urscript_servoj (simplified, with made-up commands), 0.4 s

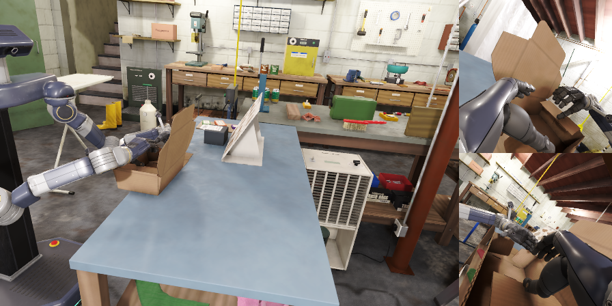R joints 18 67 -55 68 116 -56 -58, 559 91 106, 7 68 -73, 8 73 68, 47, tips 15 16 124, 21 77 125, 4 78 125, -12 78 121, -27 80 109. L joints 55 45 -39 73 117 -75 -2, 544 232 102, -7 -99 -14, -94 11 -31, 96, tips 15 12 123, 21 -106 124, 4 -106 126, -12 -107 121, -25 -104 102. Torso joints 396. Base. Camera 1120 -826 575, -23 90 -38, 96 27 7
right: servoj([0.3132, 1.1682, -0.9629, 1.1791, 2.0254, -0.9799, -1.0130])
right: rq_move(131)
right: set_thumb([0.015, 0.016, 0.124])
right: set_index([0.021, 0.077, 0.125])
right: set_middle([0.004, 0.078, 0.125])
right: set_ring([-0.012, 0.078, 0.121])
right: set_little([-0.027, 0.080, 0.109])
left: servoj([0.9597, 0.7779, -0.6725, 1.2700, 2.0451, -1.3020, -0.0340])
left: rq_move(0)
left: set_thumb([0.015, 0.012, 0.123])
left: set_index([0.021, -0.106, 0.124])
left: set_middle([0.004, -0.106, 0.126])
left: set_ring([-0.012, -0.107, 0.121])
left: set_little([-0.025, -0.104, 0.102])
set_torso([0.396])
set_base([0.000, 0.000, 0.0000])

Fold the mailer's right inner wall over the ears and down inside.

right: servoj([0.3125, 1.1668, -0.9621, 1.1737, 2.0258, -0.9821, -1.0162])
right: rq_move(110)
right: set_thumb([0.015, 0.007, 0.125])
right: set_little([-0.027, 0.079, 0.110])
left: servoj([0.9572, 0.7779, -0.6759, 1.2617, 2.0428, -1.3015, -0.0253])
left: rq_move(22)
left: set_thumb([0.015, 0.000, 0.124])
left: set_index([0.021, -0.097, 0.125])
left: set_middle([0.004, -0.097, 0.125])
left: set_ring([-0.012, -0.097, 0.122])
left: set_little([-0.029, -0.098, 0.106])
set_base([0.000, 0.000, -0.0003])
